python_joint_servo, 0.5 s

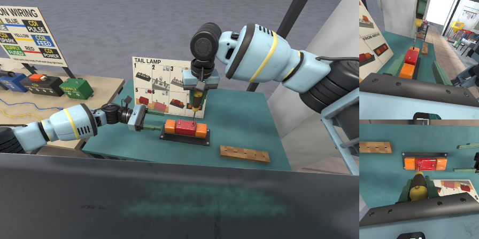R joints 96 18 -82 91 89 -97 -115, 444 -37 253, 0 2 -100, -15 99 2, 32. L joints 61 51 -82 92 -18 47 -108, 421 113 148, 0 -99 -16, -100 0 -1, 70. Torso joints 520. Base. Head 4 52. Camera 82 5 597, 62 4 -79, 6 -100 0
right.servo_j([1.672, 0.306, -1.429, 1.591, 1.558, -1.691, -2.007])
right.gripper.move(0.032)
left.servo_j([1.071, 0.898, -1.432, 1.608, -0.311, 0.815, -1.880])
left.gripper.move(0.070)
torso.move(0.520)
base.move(0.000, 0.000, 0.000)
head.move(0.064, 0.907)

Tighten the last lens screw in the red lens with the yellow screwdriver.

right.servo_j([1.664, 0.307, -1.434, 1.590, 1.550, -1.683, -2.066])
right.gripper.move(0.023)
left.servo_j([1.072, 0.897, -1.432, 1.607, -0.312, 0.815, -1.880])
